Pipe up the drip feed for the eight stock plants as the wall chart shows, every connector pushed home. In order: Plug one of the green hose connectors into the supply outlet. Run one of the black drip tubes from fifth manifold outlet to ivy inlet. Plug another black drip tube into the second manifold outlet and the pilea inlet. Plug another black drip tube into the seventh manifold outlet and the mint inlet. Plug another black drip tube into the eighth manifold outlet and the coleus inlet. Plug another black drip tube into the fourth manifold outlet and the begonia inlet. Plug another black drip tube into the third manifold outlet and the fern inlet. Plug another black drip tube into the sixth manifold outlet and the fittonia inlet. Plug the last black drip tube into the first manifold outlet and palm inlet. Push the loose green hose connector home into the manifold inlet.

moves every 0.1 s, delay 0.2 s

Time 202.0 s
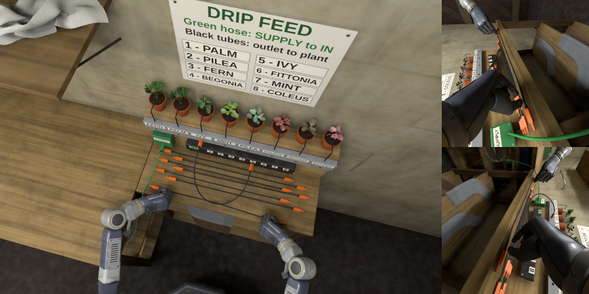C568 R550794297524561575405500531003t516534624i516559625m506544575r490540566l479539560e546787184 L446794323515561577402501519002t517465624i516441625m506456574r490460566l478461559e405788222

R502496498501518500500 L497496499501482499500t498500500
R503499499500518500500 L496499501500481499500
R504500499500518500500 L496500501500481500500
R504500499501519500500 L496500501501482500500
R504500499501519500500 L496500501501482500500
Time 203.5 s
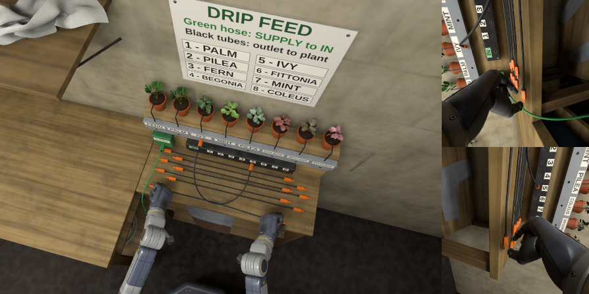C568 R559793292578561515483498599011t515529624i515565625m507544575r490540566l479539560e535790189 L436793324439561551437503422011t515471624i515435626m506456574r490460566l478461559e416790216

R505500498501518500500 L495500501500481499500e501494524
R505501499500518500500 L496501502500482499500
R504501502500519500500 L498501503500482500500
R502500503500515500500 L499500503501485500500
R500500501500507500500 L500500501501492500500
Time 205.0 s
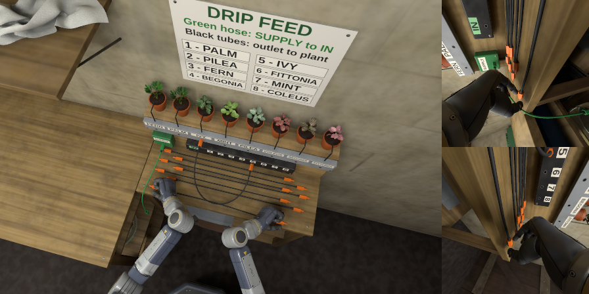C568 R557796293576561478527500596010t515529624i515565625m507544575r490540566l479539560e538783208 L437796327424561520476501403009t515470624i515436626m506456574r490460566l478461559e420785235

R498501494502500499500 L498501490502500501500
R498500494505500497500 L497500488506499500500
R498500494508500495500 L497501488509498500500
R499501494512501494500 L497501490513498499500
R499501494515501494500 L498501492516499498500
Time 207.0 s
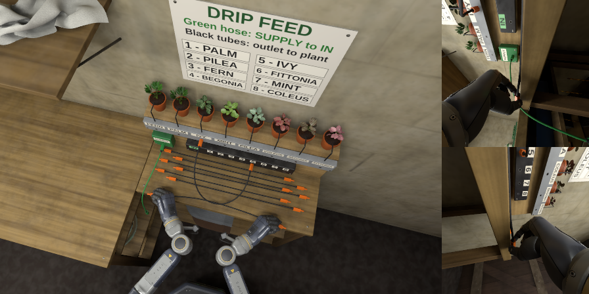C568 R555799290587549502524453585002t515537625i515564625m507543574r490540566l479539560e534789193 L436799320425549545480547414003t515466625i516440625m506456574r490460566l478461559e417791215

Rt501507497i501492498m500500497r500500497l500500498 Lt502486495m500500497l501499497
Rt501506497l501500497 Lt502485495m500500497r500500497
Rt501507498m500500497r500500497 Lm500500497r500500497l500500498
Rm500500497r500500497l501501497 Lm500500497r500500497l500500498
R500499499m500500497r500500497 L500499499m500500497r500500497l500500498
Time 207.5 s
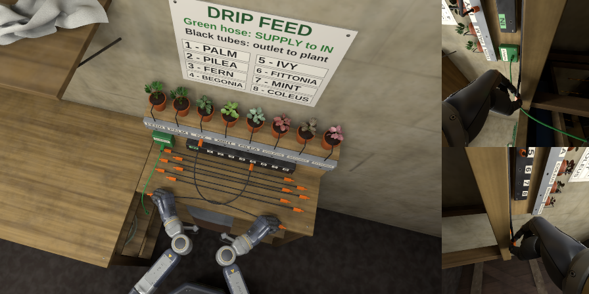C568 R555799290587549502524453585000t515538624i516562625m507544572r490540563l479539557e534789193 L436799320425549545480547414001t515466624i516443625m506456570r490460562l479460556e417791215

R499496497m500500497r500500497l500500498 L499496497
R499493496m500500497r500500497l500500498 L499493496m500500497r500499497l500499498
R499491494 L498490494
R498489491m500500497r500501498l500501498 L497489492m500500497l500499498
R497488489 L497489489m500500497r499499499
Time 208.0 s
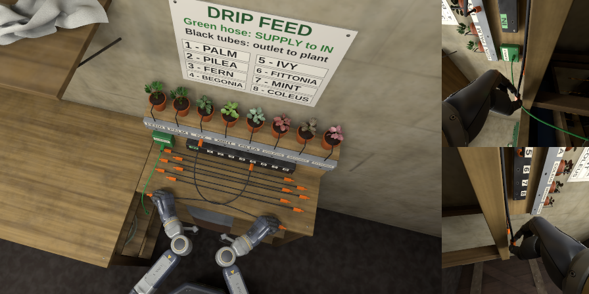C568 R555796288587549502524453585000t515538624i516562625m507544567r490540559l479540554e533789191 L436796319425549545480547414002t515466624i516443625m506456566r490459558l479459552e417791214

R497489488 L497489488
R498493492m500501499r500502499l500501499 L498492492
Li503515495r500499499
hold
hold
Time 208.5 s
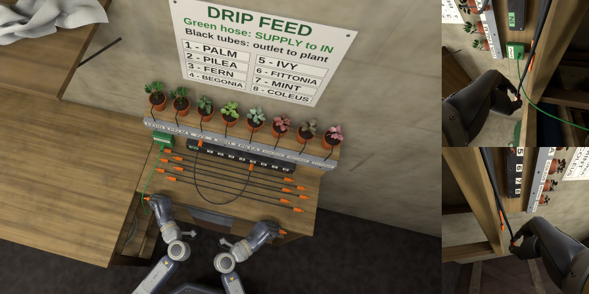C568 R554792284587549502524453585000t515538624i516562625m507544565r490542557l478541552e532790188 L435792315425549545480547414002t515466624i516443625m506456563r490458557l478459551e417791210

hold
hold
hold
hold
hold
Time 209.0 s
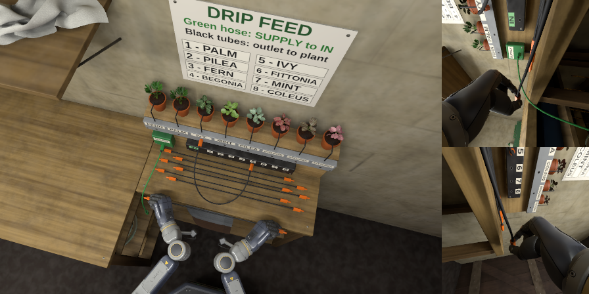C568 R554792284587549502524453585000t515538624i516562625m507545564r490543557l478541552e532790188 L435792315425549545480547414001t515466624i518443626m506456563r490458556l478459551e417791210

hold
Lt504484495m500499500
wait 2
R495488494497493501500 L502492492497507501500
R490477489493486501500 L504485485494514502500
R488472486493483501500t501508497i501493498 L503481482493516502500t503483494i501516493
R488472486493483502500t501510497i501491498m500500499r499500499 L503480482493517502500
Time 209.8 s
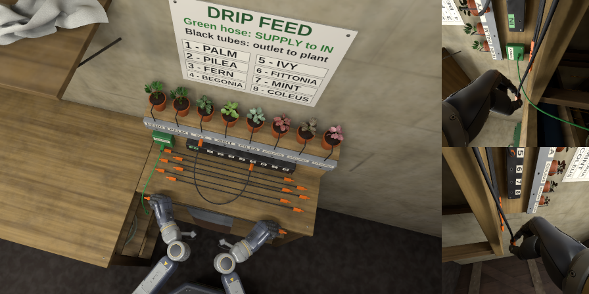C568 R553789283586550507518457588000t515538624i516562625m507545564r490543557l478541552e530791183 L436790313428550548473544414002t516466624i518443626m506455563r490458556l478459551e417792204

R489473488493484502500t501511496i502489497 L504481484494517502500
R489473489493484501500t501513495i502487496l500501499 L504482485494516503500
R488473490493483500500t501514494i502486495m500500499r500501499 L505481485494516503500
R488472492494483500500t502516494i502484494 L507481486494516503500
R486472497494483499500 L512481490495517504500
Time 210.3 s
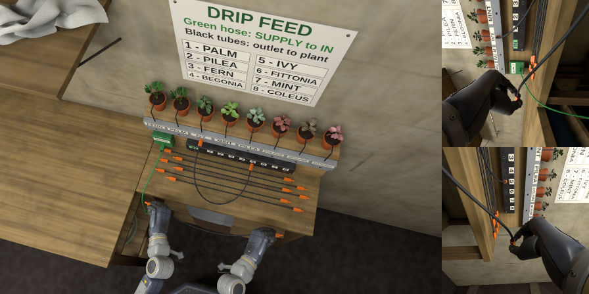C568 R547775278580554524493468595000t515539624i516562625m507545564r490542557l478542551e525792174 L438781306442554561448533421002t516466624i516443625m506455563r490458556l478459551e419791192

R484473502494483498500 L516481494496517505500
R483473506494483498500e527495535 L520481496496517505500
R483473507494483498500e532491541 L521482497496517505500
R483473507495483497500 L521481497497518505500
R482472508495483497500 L520481497497517505500
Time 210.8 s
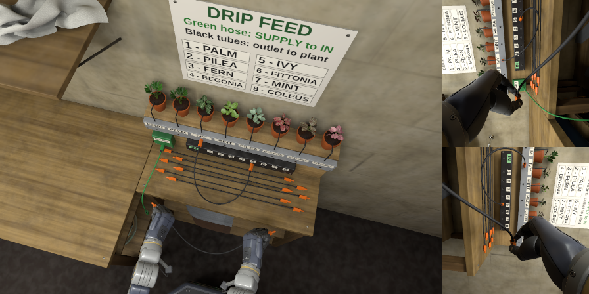C568 R538760278571556543461480590000t515539624i515561625m507545563r490543556l478542551e532791184 L447771302459556572423521439002t516466624i516443625m506455563r490458556l478459551e418791196

R482473509495483498500 L519482498497517505500
R483476510495483498500 L520484500497517504500
R487481513496483498500 L519487504497517504500e493494540
R490486516497483498500 L518491508499518504500e491492535
R492492519498483498500 L516495512500518503500
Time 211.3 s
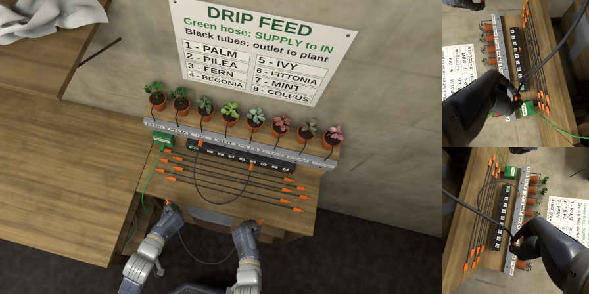C568 R528746284557557558433491574000t515539624i515561625m507545563r490543556l478542551e546781207 L459761301479558579406510467002t516466624i516443625m506455563r490458556l478459551e417791215

R494496521499482498500 L516497514500518501500
R496497522500482498500 L516497515500518501500
R496497523500483499500 L516497515500518502500
R495497523500483499500 L516498515501518502500
R495497523500483498500 L516499516501518501500
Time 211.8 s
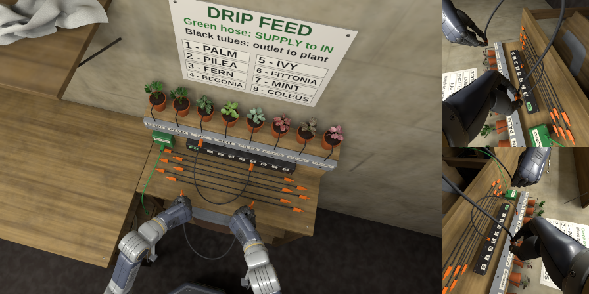C568 R523742295538558572412497548000t515539624i515561625m507545563r490543556l478542551e553774214 L469758309503558582400504501002t516466624i516443625m506455563r490458556l478459551e413786231

R497499523500486498500 L516502517501515501500
R499501524500489499500 L517506518500511501500
R501505526500493500500 L519513520500507501500
R502509527501497500500 L519518522
R503510527501499500500t503513495i502488496 L519520523
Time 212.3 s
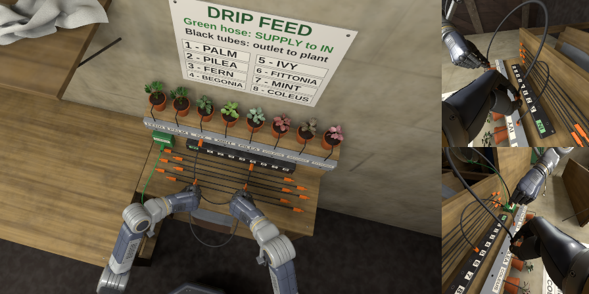C568 R520742311517557580402500521000t515539624i515561625m507545563r490543556l478542551e556766221 L480760320526558578405500531002t516466624i516443625m506455563r490458556l478459551e411778245

R503510527t503515494i502486495 L519521523
R503510527t503516494i503485495 L519522522
R503510526 L518521521
R503509522 L516518519
R503507519 L514515516
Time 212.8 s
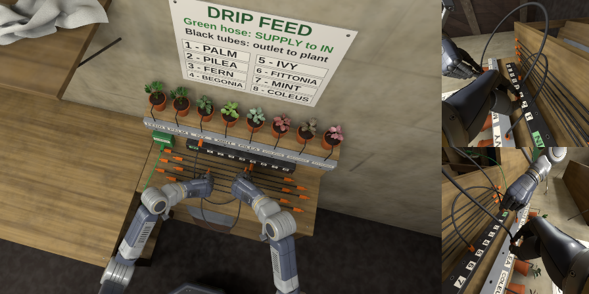C568 R522748327516557580402500519000t515539624i516561625m507545563r490543556l478542551e554763226 L491772333527558577405500532002t516466624i516443625m506455563r490458556l478459551e416776250

R502505515t502513496i501487496 L512513513
R501504512t501508498i500492498 L509511510
R501502507t501506498i500494498 L505506506
hold
Li503515495
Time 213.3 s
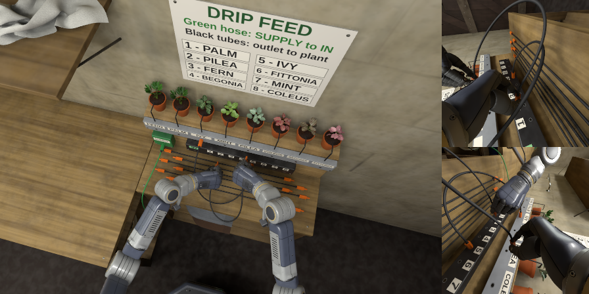C568 R523751336516557580402500519000t515538624i516562625m507545563r490543556l478542551e553761229 L497779341526558577405500532002t516466624i516443625m506455563r490458556l478459551e419773253

Rm500500501r500500501l501499501
hold
hold
R500505503500501500500 L501504502
R501510506500502500500 L502509506500499500500
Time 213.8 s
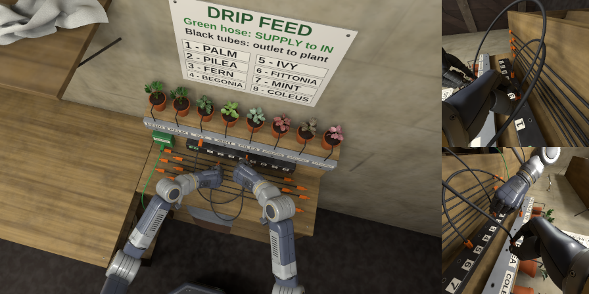C568 R523752337516557581402500519000t515538624i516562625m507545563r490543557l478541552e553760229 L498780342526557577405500532002t516465624i517443626m506455563r490458556l478459551e420773253

R501512508500502500500 L502510508
R501512508500502500500 L501510508500498500500
R501507506 L501506506
R501502503 L501502503
R501499501 L501499501
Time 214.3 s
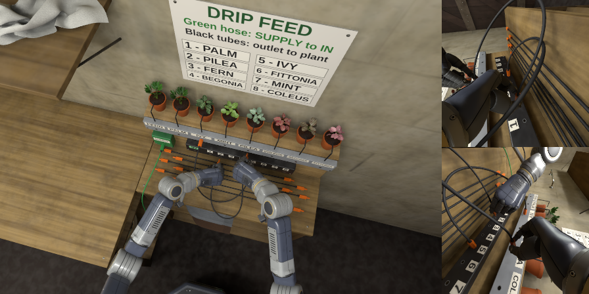C568 R524757341518557580403500522000t515538624i516562625m507545564r490543557l479541552e551761230 L499784345525558578405500530002t516465624i517443626m506455563r490458556l478459551e421772254

L500499500
hold
hold
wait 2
L500498499
hold
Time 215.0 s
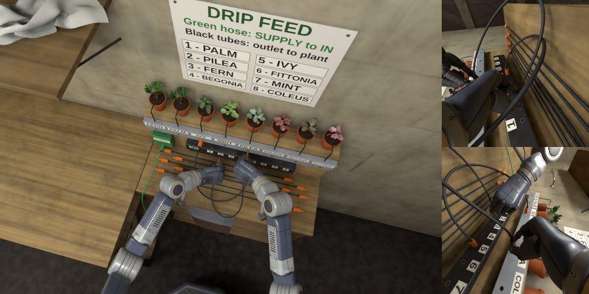C568 R524758342519557580403500523000t515538624i516562625m507545564r490543557l479541552e551761230 L499785347525558578405500530002t516465624i517443626m506455563r490458556l478459551e422772254

hold
L499499498t504483494i501516493
hold
hold
hold
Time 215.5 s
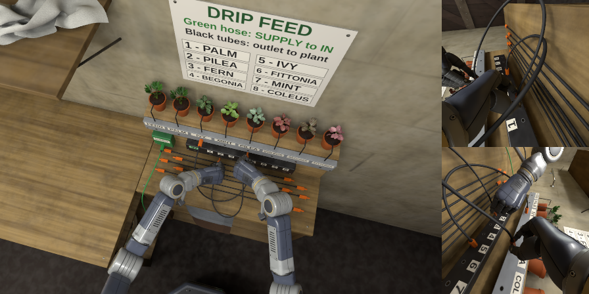C568 R524758342519557580403500523000t515538624i516562625m507545564r490543557l479541552e551761230 L499785347525558578405500530002t516466624i516443626m506455563r490458556l478459551e422772254

hold
hold
hold
L500499499
hold
hold
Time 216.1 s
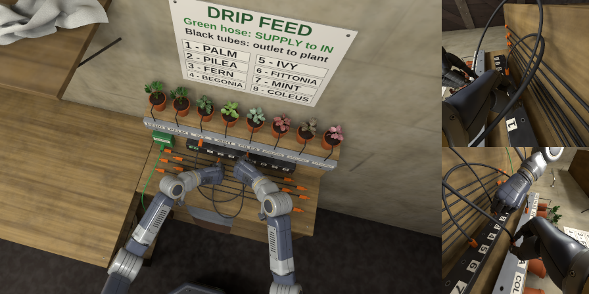C568 R524758342519557580403500523000t515538624i516562625m507545564r490543557l479541552e551761230 L499785347525558578405500530002t517466624i516443625m506455563r490458556l478459551e422772254

R500498500 L500500500500502500500
R500498501500499500500 L500500502500504500500t501483494
R500499502 L500499502
R500499502 L501499502500501500500
R500499502 L501499502
R501499502 L501499502
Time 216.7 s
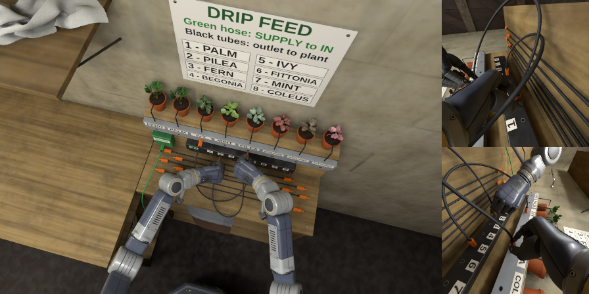C568 R525758343518557580402500522000t515538624i516562625m507545564r490543557l479541552e551760231 L499785348527558577406500533002t517466624i516443625m506455563r490458556l478459551e422770256

R501498502 L500499502
R501497502 L500498502
R501497502 L500498503
R501497502i501493498 L500498503
R502498503t501509497i501491497r500500499l500500499 L500498504
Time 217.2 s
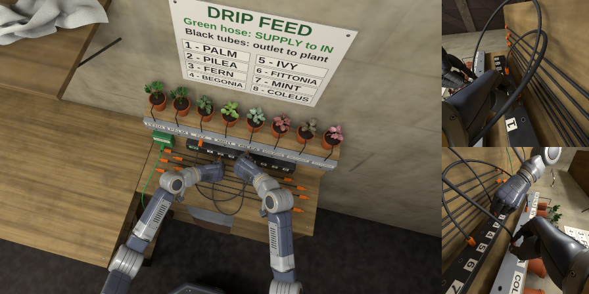C568 R525757344518557580402500522000t516538624i516562625m507545564r490543557l479541552e551758232 L500785349528558577406500534002t517466624i516443625m506455563r490458556l478459551e423769257

R502499503t501511497i501489497m500500499 L500499504
R502500503t501513496i502488496 L499499504t500483494
Rt501514495i502487496
Rt501516494i503485495
hold
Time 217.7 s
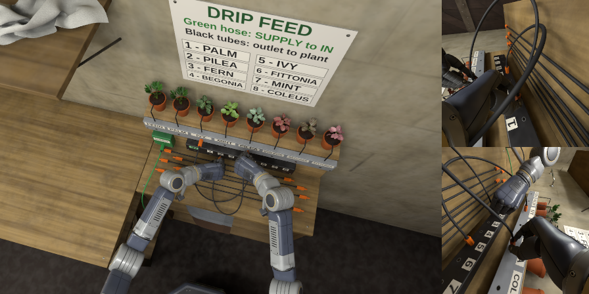C568 R525757345518557580402500521000t517538624i516561625m507545563r490543556l478541551e551758233 L500785350528558577406500534002t517465624i516443625m506455563r490458556l478459551e423768258

Rt500515494l500501500
R501499500
Rt501521491i503478491m499500501 Lt501477491i504522491
Rt503533483i505467483l501500501 Lt503465482i507533482m500501501
Rt504537479i506463479 L499498502t504461478i508537478
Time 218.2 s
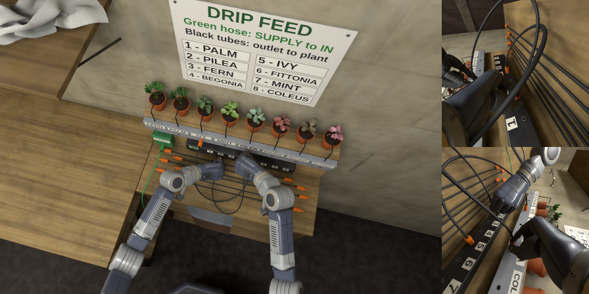C568 R525757346518557580402500521000t517539624i517561625m507545563r490543556l478542551e551757233 L500785350528558577406500534002t516465624i516443625m506455563r490458556l478459551e423768258

R501499502 L499498504i508538477
R502499504m500500499 L500498505t504462479m500500499r500499500
R504499505l500500499 L500498507
R504499506 L499499508
R504500507 L499499509
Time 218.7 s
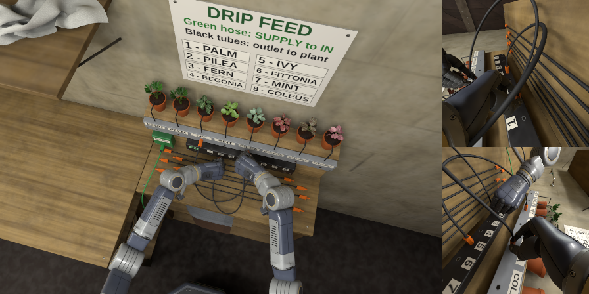C568 R526756346518557580402500521000t516540624i516561625m506545563r490543556l478542552e550757233 L500784351528558576406500534000t517463623i516443626m506456563r490457556l478459551e424767258

R505500508 L500499510
R505500509 L500498511
R505500509 L500499511
hold
Lt503464480i508539476
